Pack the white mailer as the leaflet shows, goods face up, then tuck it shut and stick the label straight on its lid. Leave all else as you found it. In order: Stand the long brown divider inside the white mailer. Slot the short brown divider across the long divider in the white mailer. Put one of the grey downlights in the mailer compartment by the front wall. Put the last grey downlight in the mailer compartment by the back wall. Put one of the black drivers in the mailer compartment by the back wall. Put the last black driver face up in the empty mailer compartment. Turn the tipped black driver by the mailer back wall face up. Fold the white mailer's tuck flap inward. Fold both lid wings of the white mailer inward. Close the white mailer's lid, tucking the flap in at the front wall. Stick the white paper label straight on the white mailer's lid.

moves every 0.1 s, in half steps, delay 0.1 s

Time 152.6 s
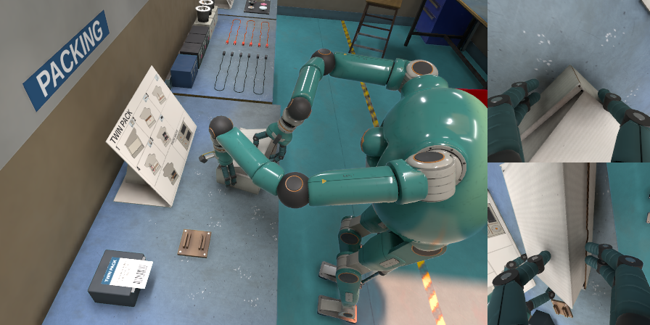C545 R529698458465593512588537469053t500463645i512533646m488534647e580641519 L496714446506598516461487591089t500554646i512448647m488448647e543659381

R507514498494500479500t500501500m500502500
R507514498494498482500
R506514499494500485500e500502497
R503514500496500489500t500503500
R503512500t500504500
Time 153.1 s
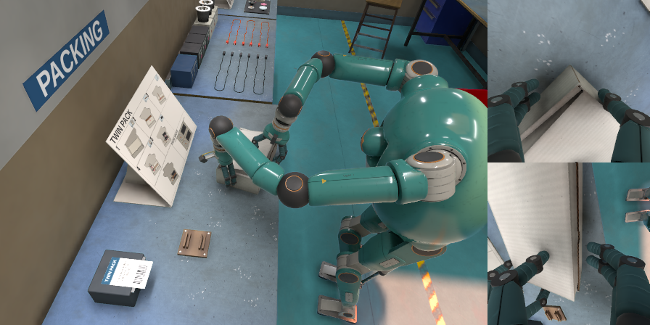C545 R530701458478597507592524468057t500461645i512535646m488535647e580642519 L496713446506598516461487591089t500554646i512448647m488448647e543659381

R504516498499500494500
R503516500t500505500
R503516500
R503516500t500506500
R503516500
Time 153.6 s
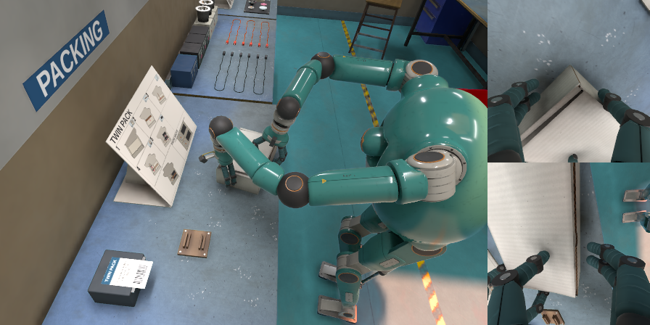C545 R531704458479598507592522468056t500462646i512535646m488535647e580643519 L496714446506598516461487591089t500554646i512448647m488448647e543659381

R504516498
R504518498498500496500
R501514498t500506499
R501514498
R503516500
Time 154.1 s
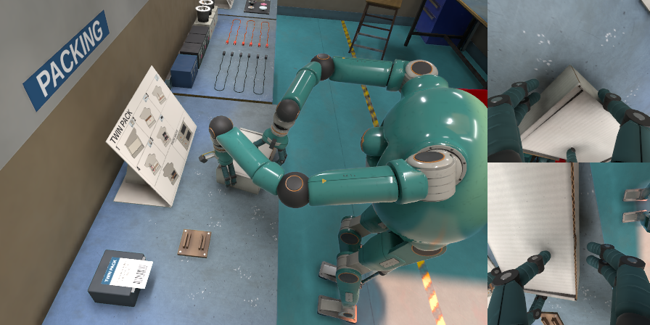C545 R531706458479598507592522468055t500464645i512535646m488535647e580645519 L496714446506598516461487591089t500554646i512448647m488448647e543659381

R504518498
hold
hold
hold
R504496498 L487488487
